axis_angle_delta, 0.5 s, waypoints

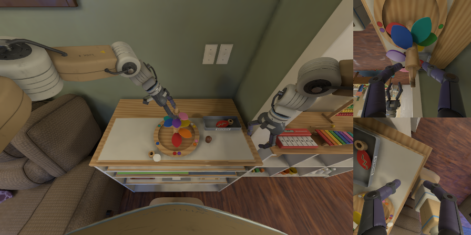R 369 -353 175, 0 0 -100, -93 -36 0, 50, tips 0 -34 146, 0 33 147. L 488 5 227, 3 -52 -86, 100 5 0, 43, tips 0 30 146, 0 -30 146. Base. Head 0 49. Camera 96 -2 635, 66 0 -75, 0 -100 0

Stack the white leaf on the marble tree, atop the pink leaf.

right position: 0.0 0.0 0.0; gripper: 5.0; thumb: 0.0 0.0 0.0; index: 0.0 0.0 0.0
left position: -3.0 6.2 -0.1; rotation: 0.04 0.04 1.00 2.7; thumb: 0.0 0.0 0.0; index: 0.0 0.0 0.0
base: 0.0 0.0 0.0
head: 0.1 0.0
